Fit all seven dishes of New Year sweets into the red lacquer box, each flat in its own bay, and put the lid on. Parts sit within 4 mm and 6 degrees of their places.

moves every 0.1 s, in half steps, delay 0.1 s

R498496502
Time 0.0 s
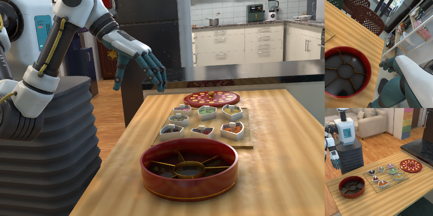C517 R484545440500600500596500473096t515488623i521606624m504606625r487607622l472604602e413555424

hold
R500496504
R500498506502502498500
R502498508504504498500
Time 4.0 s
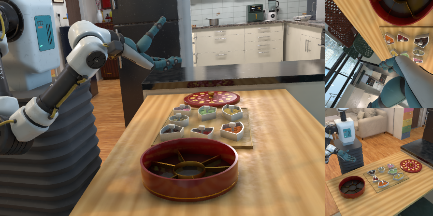C517 R504522465584463540525591531096t515488623i521606624m504606625r487607622l472604602e401568434

R500492496580514525500
R500492494582512525500
R500490494584510523500
R502484492592506521500
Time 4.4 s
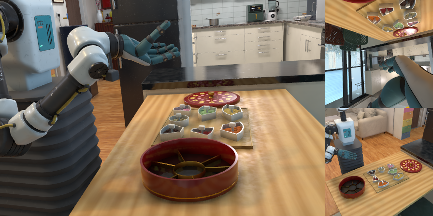C517 R505521463593465510516564575096t515488623i521606624m504606625r487607622l472604602e398570436

R504472488604504517500
R508456476620502511500
R512444458622502499500
R516442438618506491500
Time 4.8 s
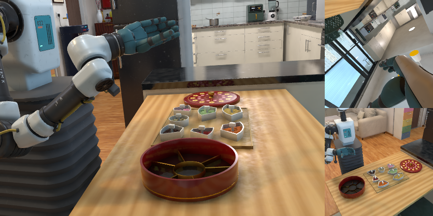C517 R507515457596477485514495599096t515488623i521606624m504606625r487607622l472604602e397572440

R519454418612510487500
R521470406602516487500
R525490398592522489500
R527510394584528495500
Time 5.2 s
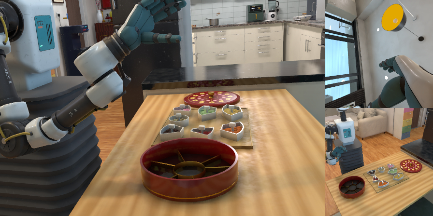C517 R511508439593490465517427566096t515488623i521606624m504606625r487607622l472604602e400576450

R531534400576530503500
R533556412568528510500e536500548
R535576426564526518500
R540594450562522526500
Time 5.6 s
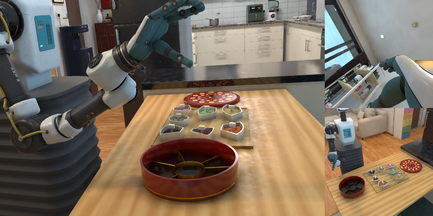C517 R517518418585516450527405516096t515488623i521606624m504606625r487607622l472604602e407576458

R542606474560516532500
R544616500558508538500
R542622524554500542500
R542618548548492544500
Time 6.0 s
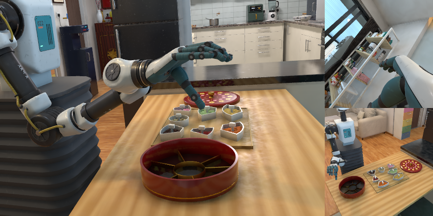C517 R526543414573555458548416474096t515488623i521606624m504606625r487607622l472604602e414575467

R538608566540484546500
R537592576530476548500
R531576578520470548500
R527554574508464546500
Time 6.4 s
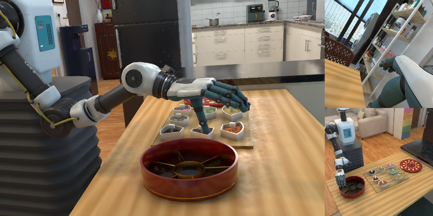C517 R533566428553583484575445464096t515488623i521606624m504606625r487607622l472604602e422571474

R522536566498458540500
R518518556492456534500
R512508544488456528500
R508500538488456524500
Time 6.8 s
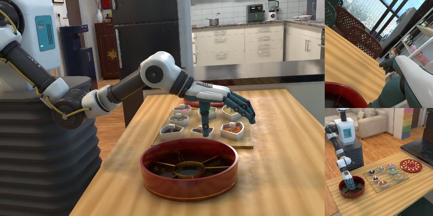C517 R537574441531595495594469489096t515488623i521606624m504606625r487607622l472604602e430565475

R506496534488456520500
R504490534488456518500
R502488532488458514500
R500486530488458512500
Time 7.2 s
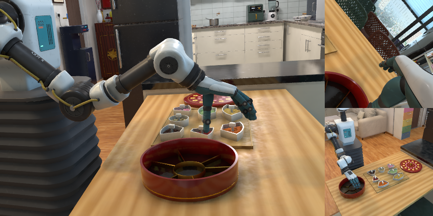C517 R538574447519598494596483521096t515488623i521606624m504606625r487607622l472604602e437559472

R498484528490460510500
R498482526492460508500
R496482524492462508500
R496480522492464506500
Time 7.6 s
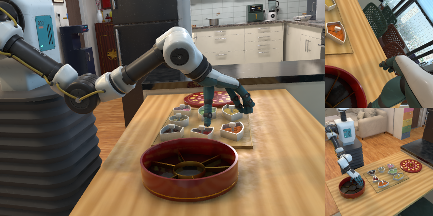C517 R538571453514599492587492549096t515488623i521606624m504606625r487607622l472604602e442554471

R496480522494466504500
R496482520496468504500
R494482516496470502500
R494482516496474502500
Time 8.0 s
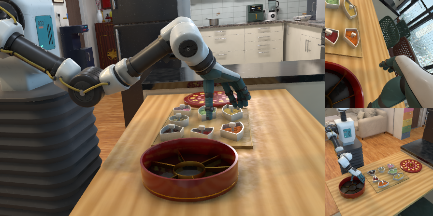C517 R537568456513599491573497568096t515488623i521606624m504606625r487607622l472604602e446549469

R494484514496476500500
R496484514498478500500
R496486510498482500500
R496486510498486500500
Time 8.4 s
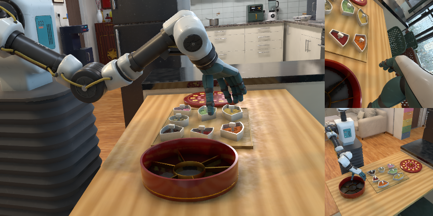C517 R536566459514599491560499580096t515488623i521606624m504606625r487607622l472604602e448545469

R496490508498488500500
R496492508500490500500
R498494504500494500500
hold
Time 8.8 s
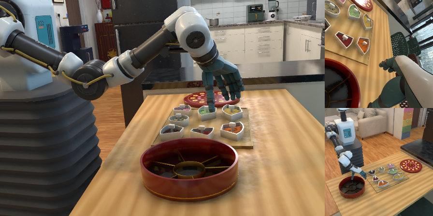C517 R536564460515598491554500584096t515488623i521606624m504606625r487607622l472604602e449544468

R498496502
hold
hold
R498496504
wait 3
R496494504
hold
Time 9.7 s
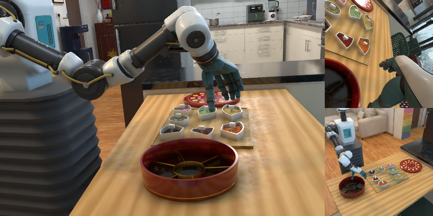C517 R536564460515599491554500584096t515488623i521606624m504606625r487607622l472604602e450543468

R498494504
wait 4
Ri501500500r500489501l500498501
Ri502500500m501500500r500458494l502476507
Ri502500500m502500500r502437467l506446496
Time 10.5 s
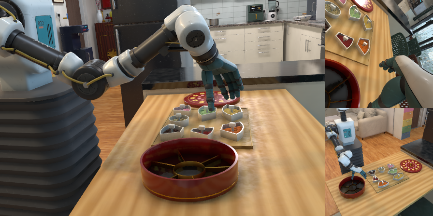C517 R536564460515599491554500584096t515488623i521606624m504606625r488604622l472604603e449543468

Rm502500500r503450448l507440468
Rl505462455
Rl501489465
Rl500500486
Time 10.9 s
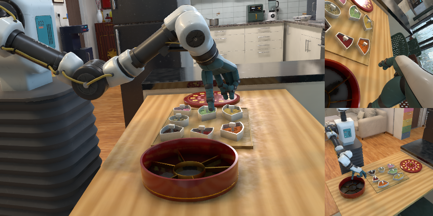C517 R536564460515598491554500584096t515488623i523606624m506606625r490539575l479538576e449543468

Rr500501495l500501494
B497503504
Rr500500498 B490511513
Rr500500499 B480522525
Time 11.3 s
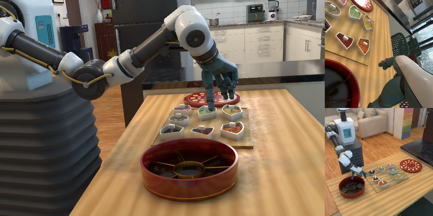C517 R536564461515599491553500585096t515488623i523606624m506606625r490540567l478539560e449543469

B471530534
B468533538
B471530535
B478523527
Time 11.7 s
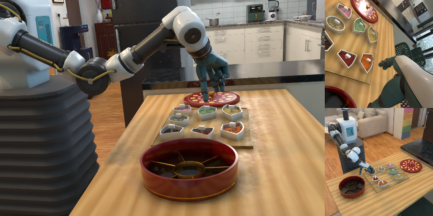C517 R533563488516598492546500589096t515488623i523606624m506606625r490540566l479539560e446544488

B488512515
B497508509
B503517514
B504533527
